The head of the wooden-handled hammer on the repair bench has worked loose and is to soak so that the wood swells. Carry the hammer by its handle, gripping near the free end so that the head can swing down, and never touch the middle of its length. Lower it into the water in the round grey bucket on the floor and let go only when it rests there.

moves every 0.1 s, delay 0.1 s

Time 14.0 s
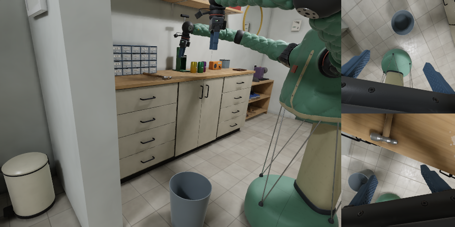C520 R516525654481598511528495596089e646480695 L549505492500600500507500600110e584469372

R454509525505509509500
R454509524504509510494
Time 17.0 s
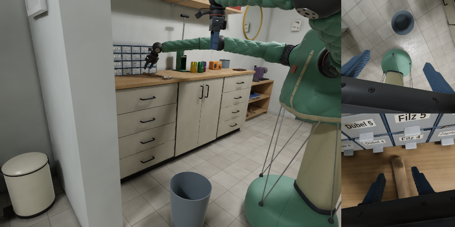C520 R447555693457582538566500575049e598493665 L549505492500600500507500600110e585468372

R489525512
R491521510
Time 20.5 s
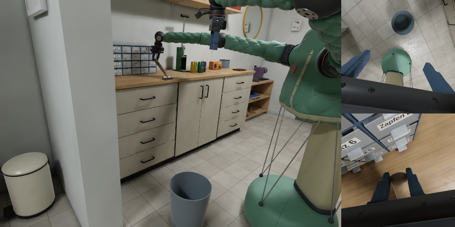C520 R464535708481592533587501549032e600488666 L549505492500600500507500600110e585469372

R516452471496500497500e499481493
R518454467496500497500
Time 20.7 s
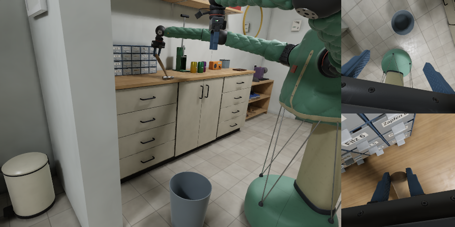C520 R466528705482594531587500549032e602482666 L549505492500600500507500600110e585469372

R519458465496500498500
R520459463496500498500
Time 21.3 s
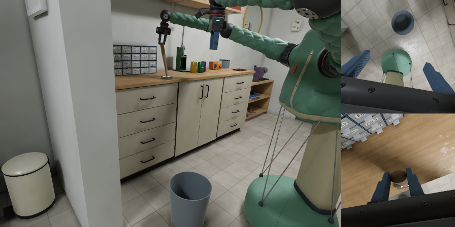C520 R480500681487596524587500549032e612469671 L549505492500600500507500600110e585469372

R520459460497499499500e501483493
R521462459496499498500
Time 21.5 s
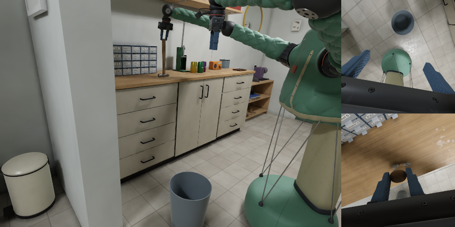C520 R484492673488597522587500549032e615466672 L549505492500600500507500600110e585469372

R522470454495498497500
R524481450493496496500
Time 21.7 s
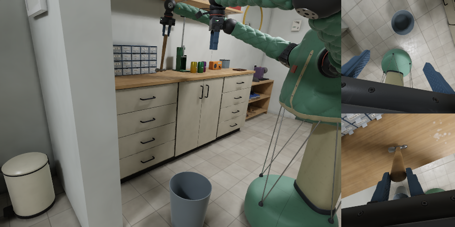C520 R489485664489598519587500550032e617461671 L549505492500600500507500600110e585469372

R523493449493495497500
R522502448494496497500e498503500
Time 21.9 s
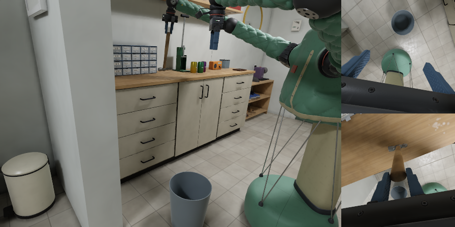C520 R494482654492599514585500553032e619460672 L549505492500600500507500600110e585469372

R520510448495497497500e496502498
R518514449496498498500
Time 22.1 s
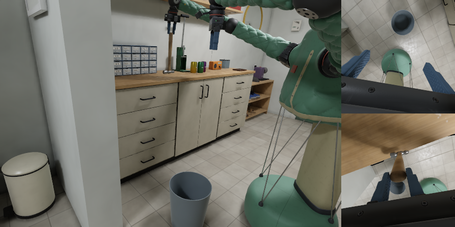C520 R498484643493599510583500555032e620460673 L549505492500600500507500600110e585469372

R518519450498499498500
R516522453498499498500
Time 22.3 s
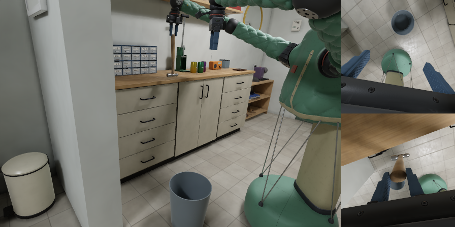C520 R502488632494600507582501557032e621461674 L549505492500600500507500600110e584469372

R515526453
R515528454e489507495
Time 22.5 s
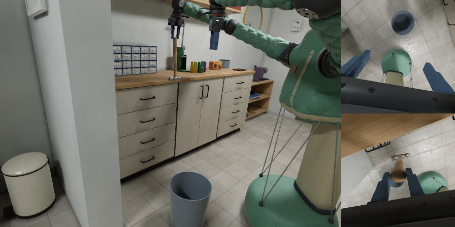C520 R506493623495600506582500557032e620463675 L549505492500600500507500600110e585469372

R515529455e488506494
R514529456499500499500e484507492
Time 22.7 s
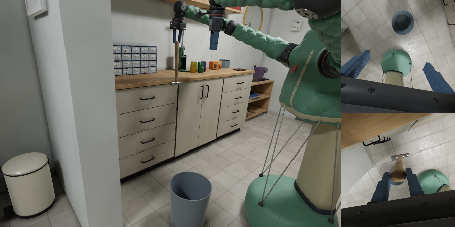C520 R508498615495600506582501557032e620464675 L549505492500600500507500600110e584469372

R513530458e483508491
R512532457e481509490
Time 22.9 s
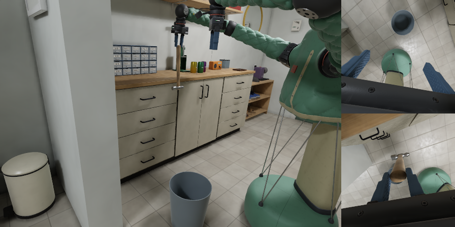C520 R512507604496600505582501557032e618465674 L549505492500600500507500600110e584469372

R512532458e479509488
R512533458e478507486
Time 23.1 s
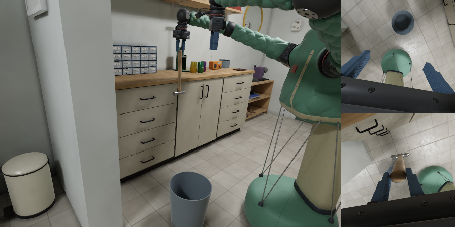C520 R514513597496600505582501557032e616467673 L549505492500600500507500600110e584469372

R512533460
R512534460
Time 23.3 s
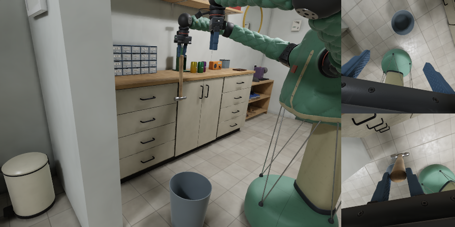C520 R517522586496600505582501557032e613468671 L549505492500600500507500600110e584469373

R512535460
R511534462e475511482
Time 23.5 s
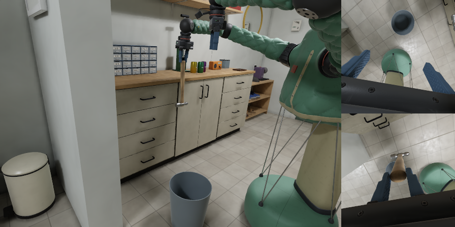C520 R520530578495600505582501557032e609470669 L549505492500600500507500600110e584469372

R511534462e474510480
R511535463e474511479
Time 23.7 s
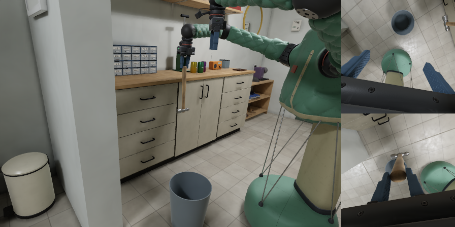C520 R522539569496600505582501557032e605472666 L549505492500600500507500600110e584469373

R510535463500500499500e473514478
R510537462e472515476
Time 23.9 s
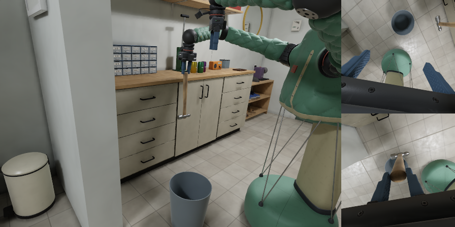C520 R524545563496600505582501557032e601473662 L549505492500600500507500600110e584468373

R510537463e472517475
R510537465e473518475
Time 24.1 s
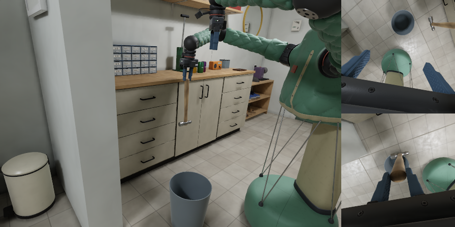C520 R526554555496600505582501557032e596476657 L549505492500600500507500600110e584469372

R510537465e473518473
R510537465500499499500e473521472
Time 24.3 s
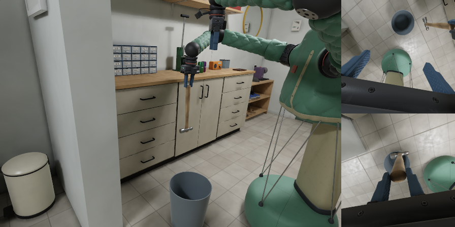C520 R528565545496600505582501557032e591479653 L549505492500600500507500600110e584469373

R509537466e474522471
R510539465e474523469
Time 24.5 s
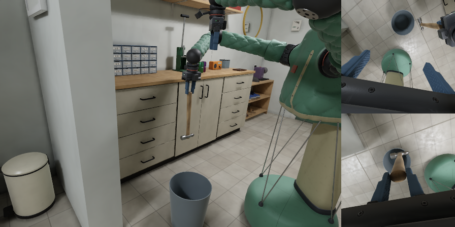C520 R531573538496600505582500558032e586483647 L549505492500600500507500600110e584469372

R509538467499500499500e476525469
R509539466e477527469
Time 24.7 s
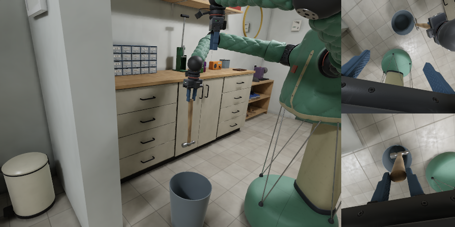C520 R532582530496600504582500558032e581487641 L549505492500600500507500600110e584469372

R509539468e479528470
R509540468e479529466
